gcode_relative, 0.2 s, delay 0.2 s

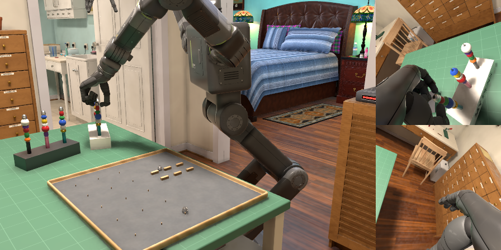R 417 -371 478, 0 0 -100, 100 0 0, 96, tips 15 -12 123, 21 106 124, 4 106 125, -13 107 122, -28 104 102. L 476 111 141, 0 0 -100, -84 55 0, 11, tips 18 -28 107, 17 -66 108, 7 -44 74, -10 -40 66, -21 -39 59. Base. Camera 479 1350 423, -24 -93 -28, -97 26 -1

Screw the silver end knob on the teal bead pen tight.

T2 G91 G1 X-0.6 Y0.7 Z-0.5 A0.0 B-0.1 C21.6 S11.3
